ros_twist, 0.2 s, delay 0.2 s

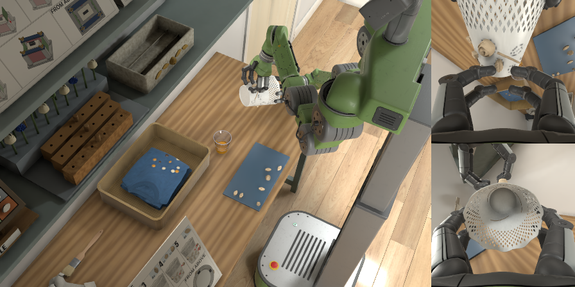R 437 -246 161, 57 81 14, 82 -53 -23, 112, tips 19 -65 147, 18 63 147, -18 64 147, -18 -62 147. L 487 -155 230, 21 25 -94, -84 54 -4, 21, tips 19 18 131, 18 -19 131, -18 -18 130, -18 18 130. Base. Camera -22 1138 1606, 28 -55 -78, -87 -49 3

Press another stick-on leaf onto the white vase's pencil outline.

right_twist: {linear: {x: 0.000, y: 0.000, z: 0.000}, angular: {x: 0.00, y: 0.00, z: 0.00}}
right_gripper: {position: 0.097}
right_thumb: {thumb_x: 0.000, thumb_y: 0.000, thumb_z: 0.000}
right_index: {index_x: 0.000, index_y: 0.000, index_z: 0.000}
right_middle: {middle_x: 0.000, middle_y: 0.000, middle_z: 0.000}
right_ring: {ring_x: 0.000, ring_y: 0.000, ring_z: 0.000}
left_twist: {linear: {x: -0.006, y: -0.001, z: 0.002}, angular: {x: 0.00, y: 0.00, z: 0.00}}
left_gripper: {position: 0.019}
left_thumb: {thumb_x: 0.000, thumb_y: 0.000, thumb_z: 0.000}
left_index: {index_x: 0.000, index_y: 0.000, index_z: 0.000}
left_middle: {middle_x: 0.000, middle_y: 0.000, middle_z: 0.000}
left_ring: {ring_x: 0.000, ring_y: 0.000, ring_z: 0.000}
cmd_vel: {linear: {x: 0.000, y: 0.000}, angular: {z: 0.00}}
